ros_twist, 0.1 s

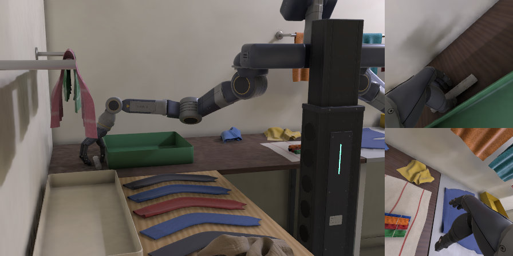R 346 -343 173, 0 0 -100, 95 -32 0, 96, tips 15 -12 123, 21 106 124, 4 106 125, -13 107 122, -28 104 102. L 364 742 18, -1 -14 -99, -3 -99 15, 33, tips 15 -23 125, 21 -71 126, 4 -71 126, -13 -71 122, -28 -73 110. Base. Camera -1328 796 468, 95 -25 -19, -26 -97 0

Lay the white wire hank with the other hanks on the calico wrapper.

right_twist: {linear: {x: 0.000, y: 0.000, z: 0.000}, angular: {x: 0.00, y: 0.00, z: 0.00}}
right_gripper: {position: 0.096}
right_thumb: {thumb_x: 0.000, thumb_y: 0.000, thumb_z: 0.000}
right_index: {index_x: 0.000, index_y: 0.000, index_z: 0.000}
right_middle: {middle_x: 0.000, middle_y: 0.000, middle_z: 0.000}
right_ring: {ring_x: 0.000, ring_y: 0.000, ring_z: 0.000}
right_little: {little_x: 0.000, little_y: 0.000, little_z: 0.000}
left_twist: {linear: {x: 0.000, y: 0.000, z: 0.000}, angular: {x: 0.00, y: 0.00, z: 0.00}}
left_gripper: {position: 0.021}
left_thumb: {thumb_x: 0.001, thumb_y: -0.034, thumb_z: 0.000}
left_index: {index_x: 0.000, index_y: 0.031, index_z: -0.001}
left_middle: {middle_x: 0.000, middle_y: 0.030, middle_z: 0.000}
left_ring: {ring_x: 0.000, ring_y: 0.025, ring_z: 0.000}
left_little: {little_x: 0.005, little_y: 0.024, little_z: 0.000}
cmd_vel: {linear: {x: 0.000, y: 0.000}, angular: {z: 0.00}}
